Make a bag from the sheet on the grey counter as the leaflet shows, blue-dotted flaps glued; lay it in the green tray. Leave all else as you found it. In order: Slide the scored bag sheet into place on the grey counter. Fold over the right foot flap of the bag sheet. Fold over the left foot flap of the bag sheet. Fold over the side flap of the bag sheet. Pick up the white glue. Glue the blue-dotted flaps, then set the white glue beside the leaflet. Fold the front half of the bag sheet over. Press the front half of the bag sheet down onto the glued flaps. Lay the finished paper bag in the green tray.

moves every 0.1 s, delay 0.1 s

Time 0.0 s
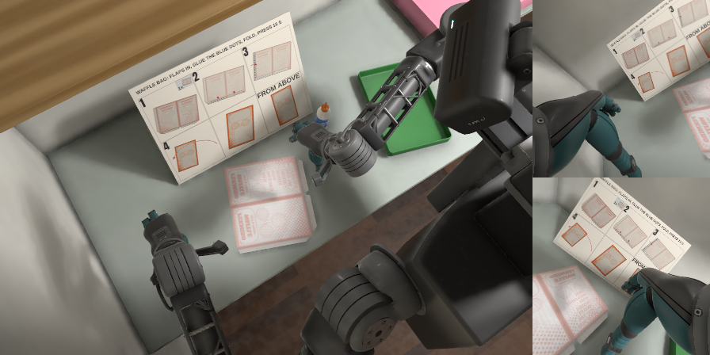C569 R529768365500600499444501583096t515488623i521606624m504606625r487607622e606710411 L456753309501600500556499417096t515512623i521394624m504394625r487393622e503744216

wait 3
R500501500e500497499 L500501500e503496499
Re500495499 Le505493498
Re500494499 Le507491498
Re500494499 Le508490498
Re500492498 Le508488498
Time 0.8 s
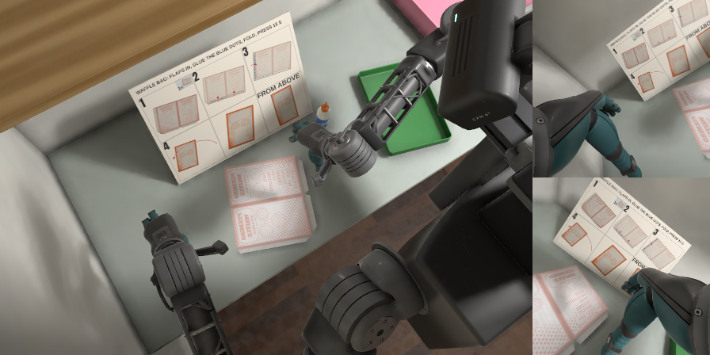C569 R529768365500600499444501583096t515488623i521606624m504606625r487607622e606708410 L456753309501600500556499417096t515512623i521394624m504394625r487393622e504741215

Re500491498 Le509486498
Re500490498 Le509485498
Re500489498 Le510483498
Re500488497 Le510482498
Re500488497 Le510481498
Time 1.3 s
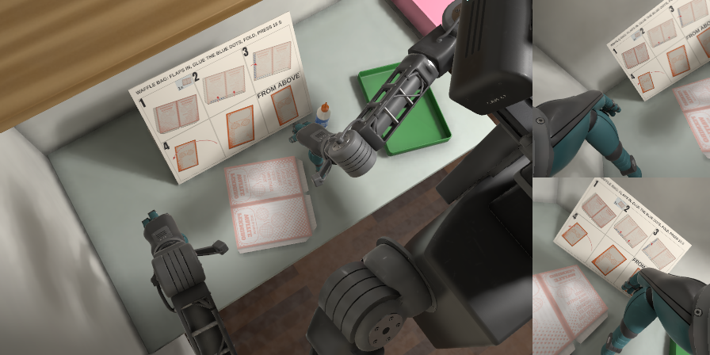C569 R529768365500600499444501583096t515488623i521606624m504606625r487607622e606702409 L456753309501600500556499417096t515512623i521394624m504394625r487393622e509732214

Re500488497 Le509481498
R500501500e500489497 Le508482499
Re500489497 Le508483499
Re500489496 Le508483500
Re500488496 Le507482500
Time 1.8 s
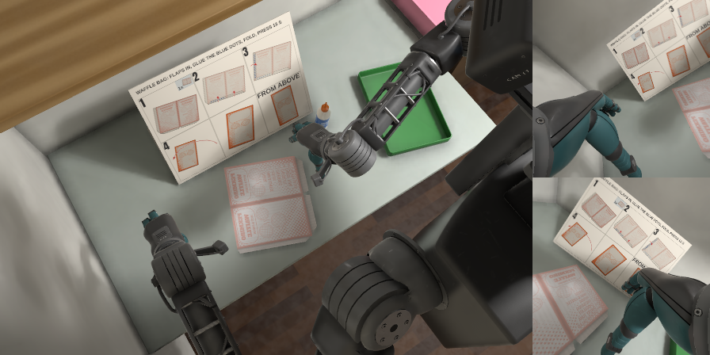C569 R529769365500600499444501583096t515488623i521606624m504606625r487607622e606696407 L456753309501600500556499417096t515512623i521394624m504394625r487393622e514723214

Re500488496 Le507482500
Re500488496 L499500500e506482500
R500500501e500488496 Le506482501
R500499501e500488495 Le506482501
Re500490496 Le505484501
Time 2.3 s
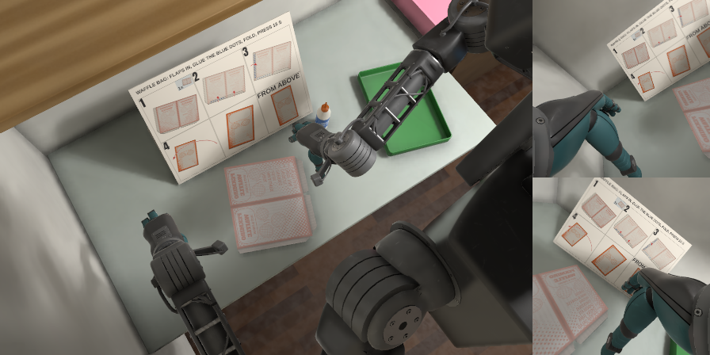C569 R529768365500600499444501583096t515488623i521606624m504606625r487607622e605690405 L456753309501600500556499417096t515512623i521394624m504394625r487393622e517714214

Re499492497 Le504488501
Re499494498 Le503492500
R500499500e499495498 L500499500e502494500
Re500497499 Le501495500
hold
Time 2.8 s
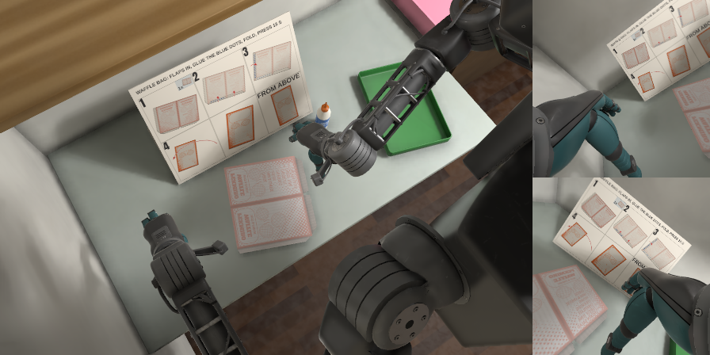C569 R529768365500600499444501583096t515488623i521606624m504606625r487607622e605687404 L456753309501600500556499417096t515512623i521394624m504394625r487393622e518709214

hold
hold
hold
R507496506501492501500 L513500505501498501500
R515492512501483502500 L526500511502496501500
R524490518502476503500e535473526 L539502517502494502500
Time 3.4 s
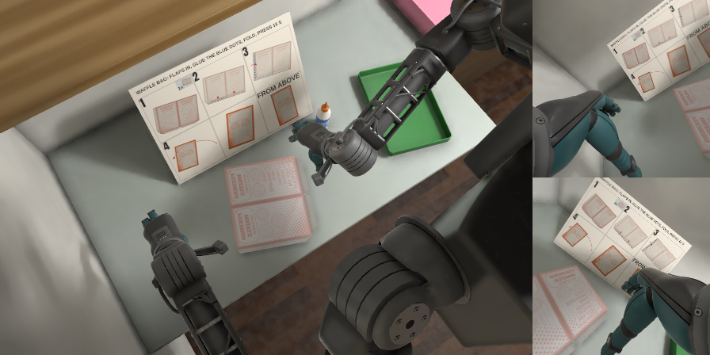C569 R529768365500600499441500581096t515488623i521606624m504606625r487607622e606686405 L457753310500600500557500418096t515512623i521394624m504394625r487393622e519709214

R526489520502473503500e541469526 L542502518502493503500
R527488520502471503500e546466524 L545502519503493503500
R527488521501471503500e549466520 L546503519503493502500
R527487520501471503500e550467515 L545502519503493502500
R527488521501471503500e554475509 L545502519503493502500
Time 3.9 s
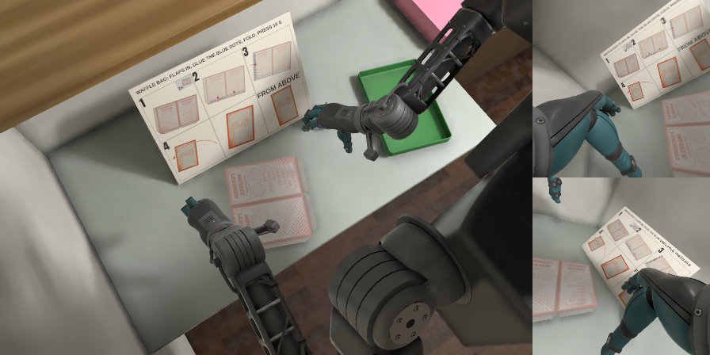C569 R543762377493600501409493540096t515488623i521606624m504606625r487607622e632667419 L480754320495600505567507426096t515512623i521394624m504394625r487393622e542718220

R527488521501470503500e553477504 L545502519502493503500e529503507
R526488521501471504500e548477501 L544502518502493503500e513499501
R522489518501474504500e534475499 L538501516502494502500e507500501
R519492515501479503500 L532501514502495501500e505502503
R511494510501488501500 L519500509502497501500e500501502
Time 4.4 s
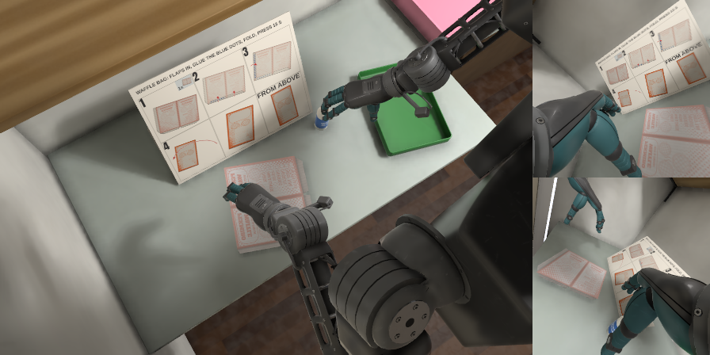C569 R556756387487599499401487491096t515488623i521606624m504606625r487607622e653655420 L502755330490599508575513435096t515512623i521394624m504394625r487393622e552719223

hold
hold
hold
R500500500500500500500 L500500500 B500499501
B500495510
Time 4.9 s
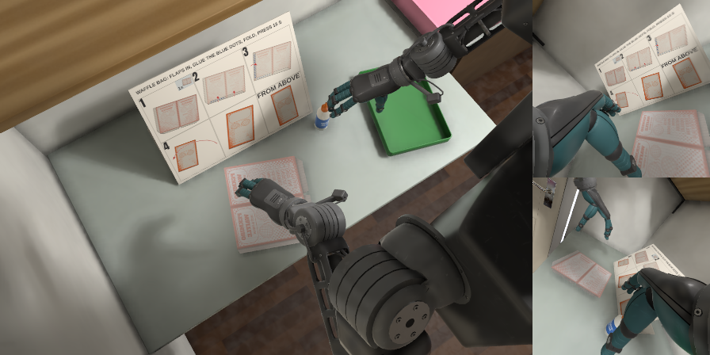C569 R557755389486599498402486485096t515488623i521606624m504606625r487607622e653653420 L505755332489599509576514437096t515512623i521394624m504394625r487393622e551719223

B500486526
B499476545
B498468558
B497465565
B496466563
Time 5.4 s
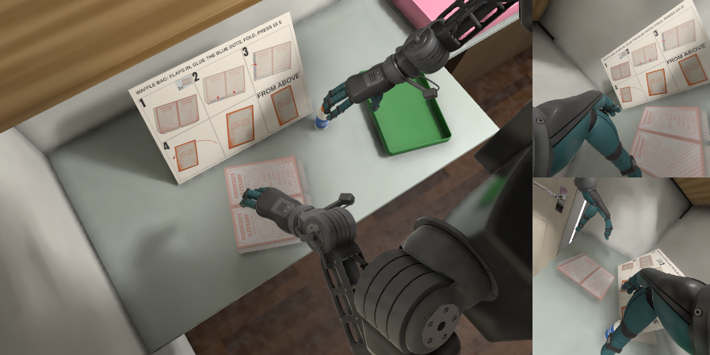C569 R554755388487599496405486472096t515488623i521606624m504606625r487607622e643653434 L510755325488599508584514447096t515512623i521394624m504394625r487393622e573719224

B495472555
B495480540
B497490521
hold
hold
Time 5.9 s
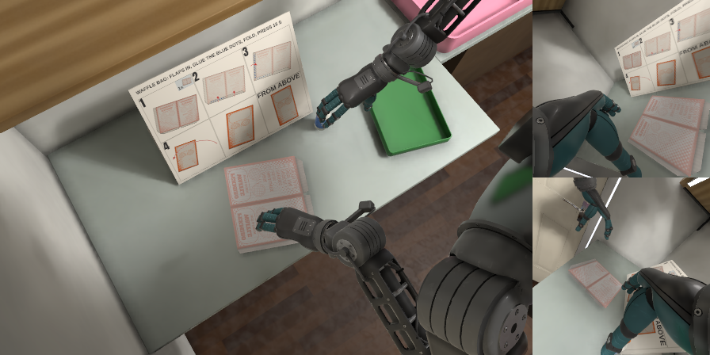C569 R552755386487599494410486458096t515488623i521606624m504606625r487607622e634653442 L517755317487599506591514460096t515512623i521394624m504394625r487393622e591719225

hold
hold
hold
hold
Rt509505502i500504498m500501500
Rt540530500i502512494m500511498r500505499
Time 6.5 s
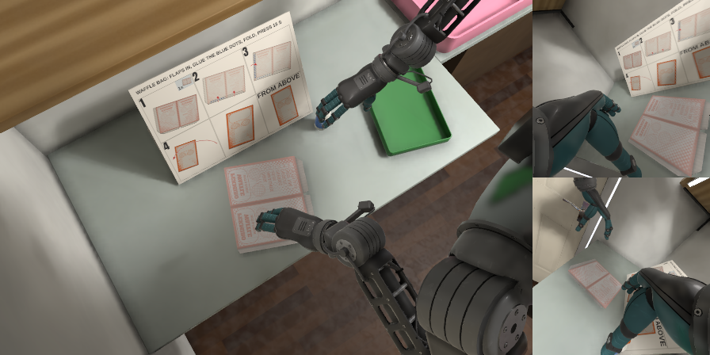C569 R551755386487599494410486458096t515488623i521606624m504606625r487607622e634653442 L516755317487599506591514460096t515512623i521394624m504394625r487393622e591719225

Rt558560485i504528483m500526493r498515494
Rt547583465i505535474m500534486r497523488
Rt505586453i504528476m500528485r496526484
Rt482559465i502513487m501516488r497517488
Ri501505494m501510491r498514488
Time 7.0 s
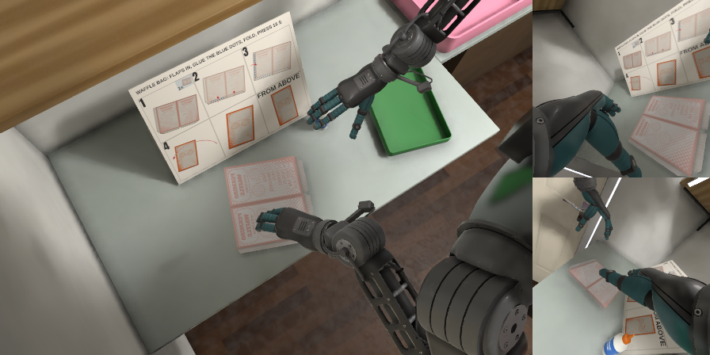C569 R551755386487599494410486458034t569595578i526640601m504646609r483637606e634653442 L516755317487599506591514460096t515512623i521394624m504394625r487393622e591719225

Ri501503496m500507493r499508492
Rt494503499
R495509496500502500500 L500508499
R487521491500504500500 L500518499500501500500
R480533486500506500500 L499529497500502500500
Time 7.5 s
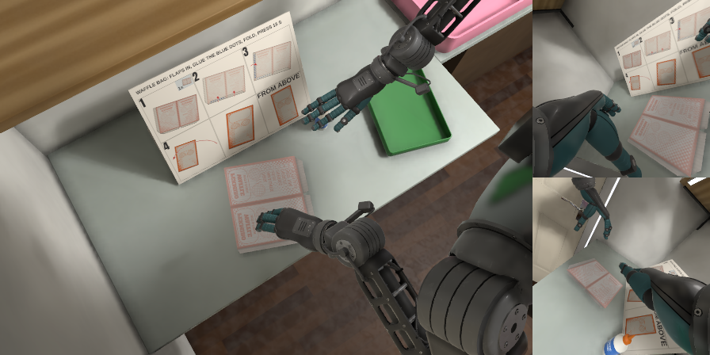C569 R549759384487599495409486461028t555604574i527640601m504653602r482645598e632658442 L517758317487599506590514459096t515512623i521394624m504394625r487393622e591718225

R476539484500507500500 L498534497500503500500
R478545484500507500500 L499538497500503500500
R481548486500506501500e483550482 L499539497500503500500
R486551490500505501500 L500539498500503500500
R489552493 L499538498500503500500
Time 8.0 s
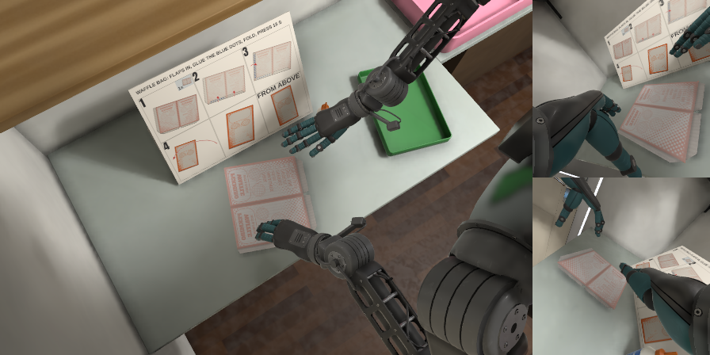C569 R539781377487599496405486471028t555604574i527640601m504653602r482645598e623682434 L516777315488599506588514455096t515512623i521394624m504394625r487393622e590718224

R493549495500502500500 L499534498500503500500e494503501
R495542497 L499530498e494503501
R496528498 L499520498500501500500e496502501
hold
hold
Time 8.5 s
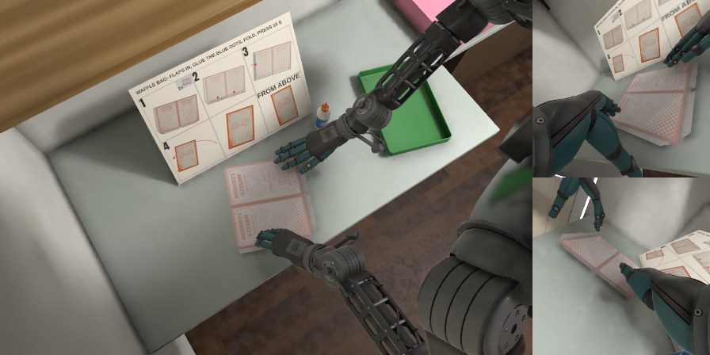C569 R536799375487599496405487472028t555604574i527640601m504653602r482645598e621696426 L516790314488599507587514452096t515512623i521394624m504394625r487393622e588719224

R500499501
hold
Lt509495502i500496498m500499500
Lt540471500i501488494m500489498r500496499
Lt558440485i504472483m500473493r498485494
Lt547417465i505465474m500466486r497477489
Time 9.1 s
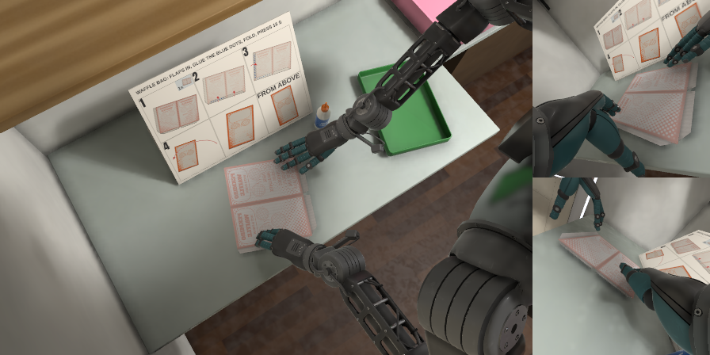C569 R536799375487599496405486472028t555604574i527640601m504653602r482645598e622696426 L516789314488599507587514452093t542496625i521389622m504387624r487390621e588719224

Lt505414453i505472476m500472485r496474484
Lt481441465i502487487m500484489
Li501495494m501490491r498490492
Li500497496m501493493r499492492
Lt495497499
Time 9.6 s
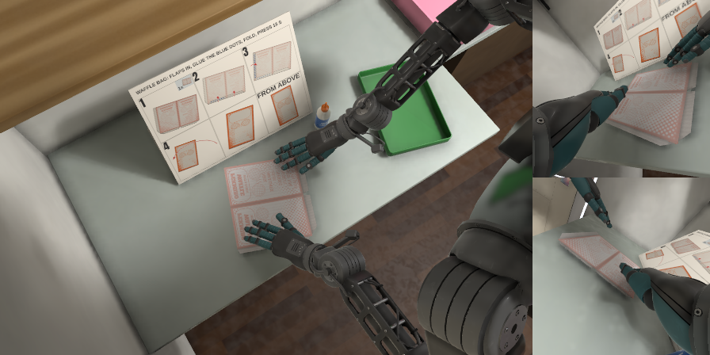C569 R536799375487599496405486472028t555604574i527640601m504653602r482645598e622696426 L516789314488599507587514452028t559398575i526360601m504350606r483360603e588719224

R501502499 L501509501
R502505498 L501521501i501497496
R503507498 L501529501
R502508498 L501530501t500499499e497506508
R501509498 L501525501e493505504
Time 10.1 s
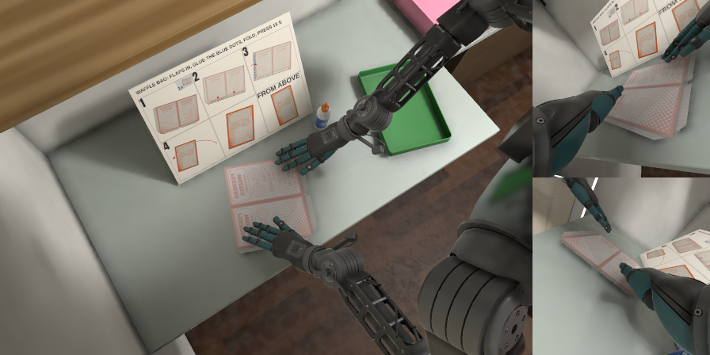C569 R537801375487599496405486472028t555604574i527640601m504653602r482645598e622698425 L516796315488599506587514452029t556397575i526360601m505346602r482355598e588721227

R501511499 L500518500e491503502
R502512500 L502513499e496502501
R504512501 L504512498t498500500e501501502
R505510501 L504510498t499500500e504501502
R505508502 L504508497e503500502
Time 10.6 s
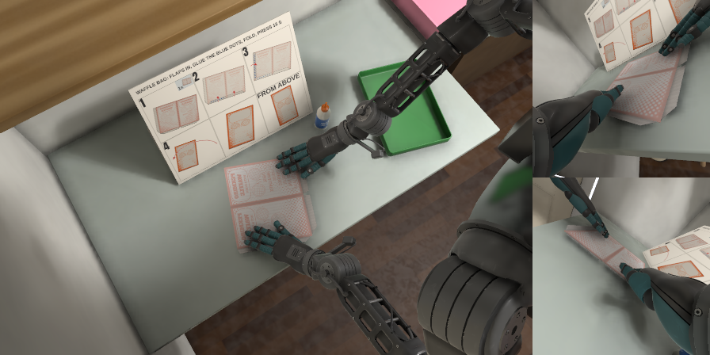C569 R538806374487599496405486472029t555604574i526641600m504654601r482645598e623702422 L517806315487599507587514452029t557396574i526359600m505346601r482355598e586722229

Ri500502498 L504506497t499500500i500498498m500502502e501500501
Ri500501498 Lt499499500i500499498e499500500
R503504500i500501498m500497504 L503504498t501500500i500499498m499503503
Lt500500501
Ri500500499m500496505r500499500 L502504498499500498500t499500500i501500499m499505505
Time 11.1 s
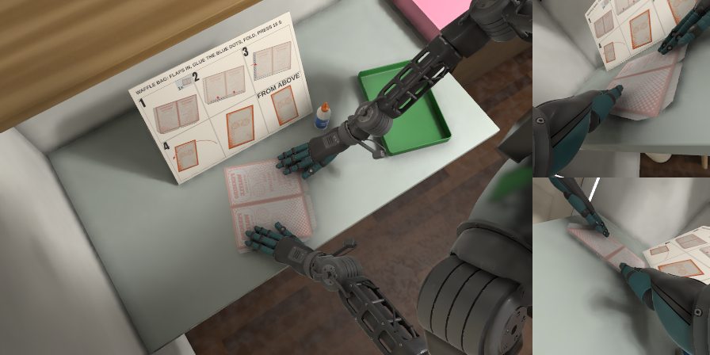C569 R538807375485599496405485472031t555604574i527644596m504656599r483646597e626704422 L517807314486599508586516452031t557396574i526356596m504344598r483354596e588722230

R509505498501503498500i500500498m500495506 L503505497499502498500t499500500i501500498
R516507495500506498500i500500499r500499501 L504507495499505498500i501501499m500504505r500502502
R525507489500510498500i500500498m500494507 L505507494498509498500i501499497m500506507
R532506485500513498500i501500498r500500501e524512495 L505506495498512497500i501500497
R535506482500514498500i501501496m501493508r500498502 L504506496498514497500i501498496m500505506
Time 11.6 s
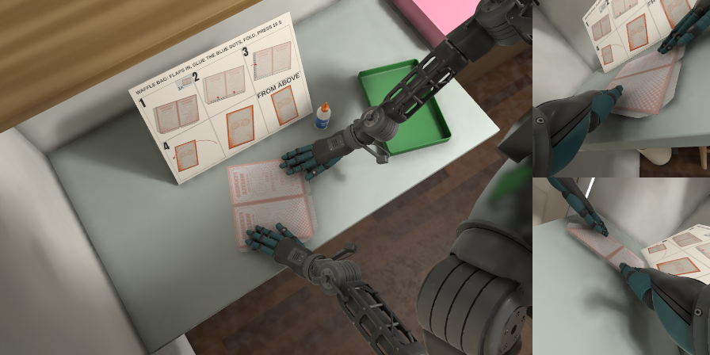C569 R543807372484599497403484482032t555604574i526645596m504657598r482646596e634708420 L517807314486599509581517444032t555396574i527355596m504344598r482354596e583721225

R534506481500514498500i501501496m501492509r500498503 L503505497498515497500i501498495r500502503
R533505480500515497500i501502494r500497503 L503505497498515497500i500500499r500503503
R531505479500515497500i501500500m501491511e517513487 L502504498498515497500i499502503m501506508r500504504
R530505479500514497500i500498503m502490511r501496504e514512486 L502504499498515497500i499503505m501507508
R529505478500514497500m502490512e513513484 L502504501498515497500i500501503m501508510
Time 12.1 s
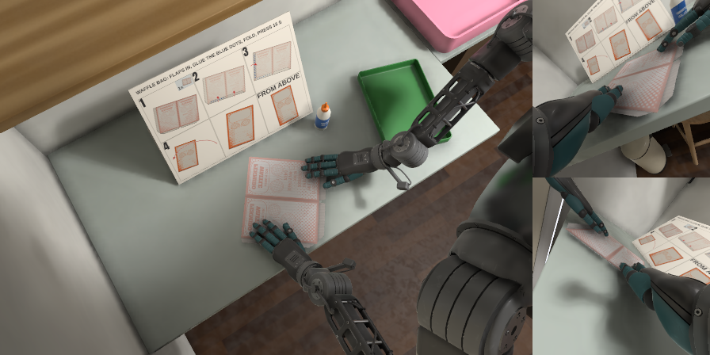C569 R558808363483599501402483507033t555604574i528646591m503657597r482646595e646715414 L517808313488599512565517426032t555396574i527355593m503343598r482354596e566717216

R528505477500514497500i499498504m502490511e513514482 L503505502498515497500m501510511r501504505
R527505477499515497500i499499502m502489512r501496504e511514480 L503505502497515497500i500501502m502510511r501503504
R526505477499515497500r501496505e509514479 L503505503497515497500i500502503r501504505
R525505477499514497500i500499502m502488513 L504506503497515497500i500502502m503510511r501503504
R524506476499514497500i500500501m502487513r501496505 L504506504497515497500i500501500m503510511r502502503
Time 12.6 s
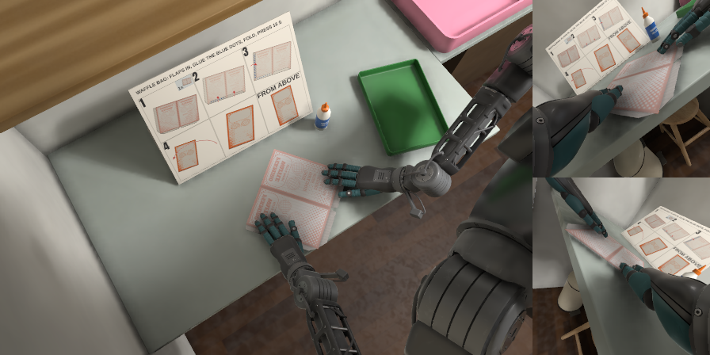C569 R568807354484599505406483530031t555604574i527644595m504656599r482645596e651720406 L517807315491598515546518413031t555396574i527356596m503345600r482356598e551713214

R522506476499514496500i500499502 L505506505496515497500m503511511
R521506476498514496500i499498503m502486513 L505506506496515498500i500501502m503510511r502502502
R520506477498514496500m502485514 L505506507496515498500i500501502m503511511
R520506476498514496500i500500501e501511474 L507506508495516498500i500501501
R518506477498515496500i500499501m502486514e499510473 L506505508495516498500i500501500
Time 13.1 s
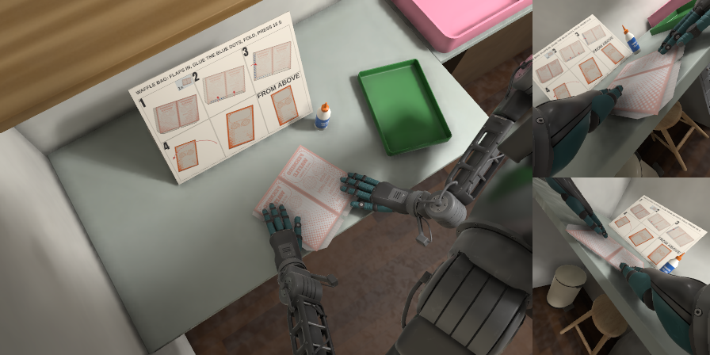C569 R576807344485598509417482553031t555604574i527644596m504655600r482645597e655727394 L517807320495598518523519404031t555396574i527356596m503345601r482356598e534709217

R515506480497513496500i500498502 L507506507495514498500m504510510
R513507484497510496500i499498502m502485514 L507507505495511498500m504510510
R511507489497506496500i499499500m502485515 L506507503495507499500r501500500
Li500499497m505510510
Rm501485515 L506507498494502499500i500498497
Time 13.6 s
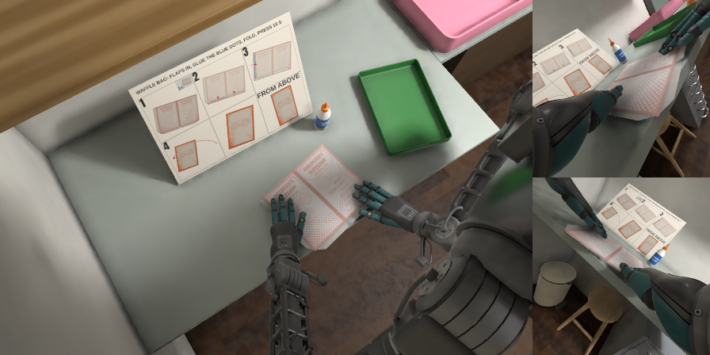C569 R581807336486598512429482568030t555604574i527643598m505654600r483645598e655731382 L517807324498598519503519402029t555396574i527358599m504347602r483356599e520704224

R507506498497500496500i499500499m501484515
Ri499500499r499497503 Li500498496r500500499
Ri499500499m501484515 Li500498496m504510510r499500499
R505501499i499500498 L507501499i500498495r499499499
R504492501i499501497m500484515 L507493501i500497494m505510510
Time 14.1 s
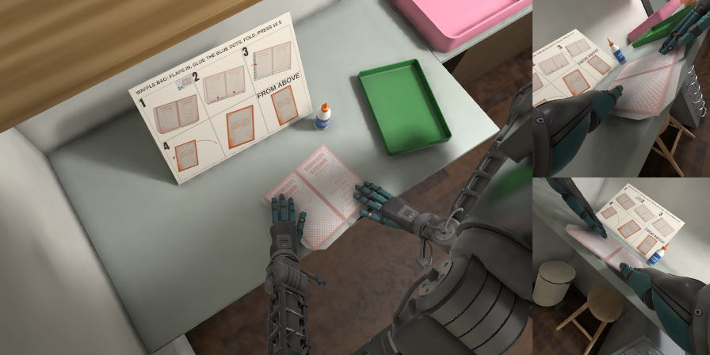C569 R581807336487598513429481568030t555604574i527643598m505654601r483644598e655731382 L517807324499598518503518402030t555396574i527357598m504346602r483356598e518704225

R501483510497496496500i499502496r499499502 L510484498495498499500
R497478523497491497500r500502498 L515477491496494499500i500500501
R495480535498486498500i501503496m499495504r500502497e507480548 L521479483498490499500i500502504m501501501
R493485541499482499500m499505496 L525485478499487500500m497493493e532498468
R492490543500480499500m499510491 L528491474499485500500m496492492e536498470
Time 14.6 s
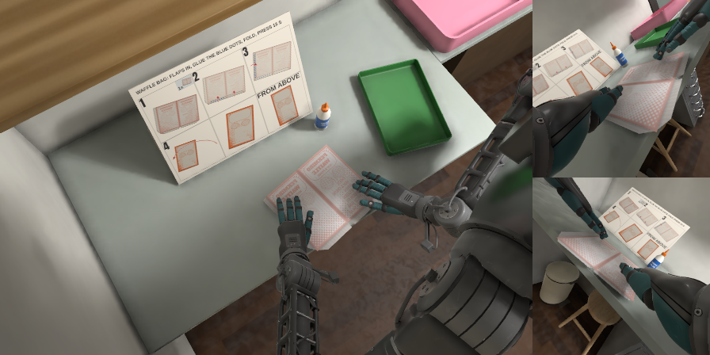C569 R580798346488599509419486557022t555604574i526642599m505639615r482644599e658724400 L525798320499599514513514402026t555396574i527356596m508355610r483355597e525701215

R485495545500476500500m500510491r500501499 L536496475500482501500m497493493e545503473
R475501549500471500500m500509491 L546502477500479500500
R469506546500471500500 L549507482500479500500
R469507538499475500500e483475528 L542509487499482501500
R478506522499485500500 L526507492499489501500
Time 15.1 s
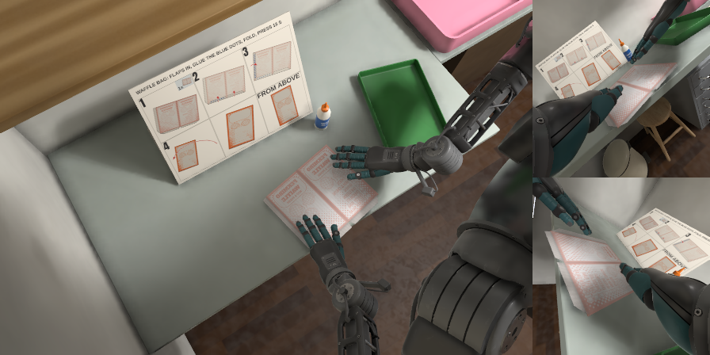C569 R568798368486599503402486515029t555604574i527642599m504653603r482645597e655708421 L545798309494599513545514412030t555396574i527357597m505346602r483355597e555705205

R490503510500494500500 L511503497
hold
hold
hold
hold
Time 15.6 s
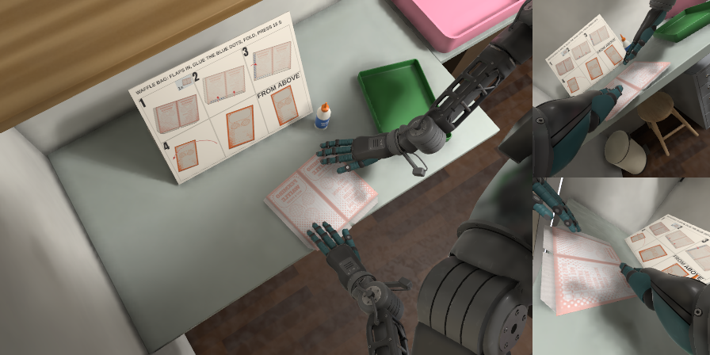C569 R564799372486599501401486506029t555604574i527642599m504653602r482645597e653707422 L550799308493599512550514415030t555396574i527357597m505346602r483355597e560705204

R505506497 L503506499
R509512494500501500500 L505512498500501500500
R509515494 L505514498
R503513497 L502513499
R502512500 L501512499e504505504
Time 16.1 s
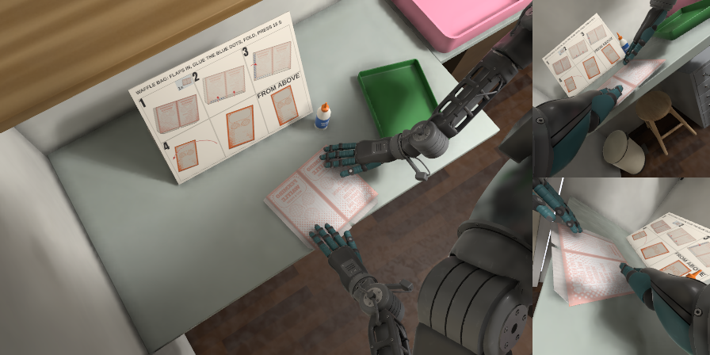C569 R567804370486599501401486507029t555604574i527642599m504653602r482645597e654709419 L551803307493599512549514414030t555396574i527357597m505346602r483355597e563707206

R504511500 L502512496
R505509499 L502509495m499500499
R505508499i500500499 L502507496m499501501
Ri500496504 L502506497m499503504
Ri500499500m500496505 Lm500503504r500502502
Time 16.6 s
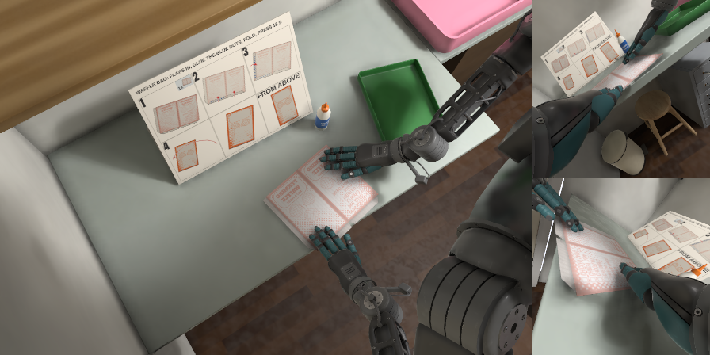C569 R568807370484599502402484507032t555604574i526644596m504656598r482646596e656711418 L552807306492599513549515414032t555396574i527355595m504343597r482353595e566708207

Ri500496504r501499502 Li499502503m500505506
Ri500496503m500495506 Li499503504m500507508r500503504
Ri501500499 L501503497
R508505497499503497500i501500498m501495506r500500499 L499504496498502499500i500502503r500503504
R513506494499506497500i501500497m501495506r500500499 L496505495498506499500m500507508
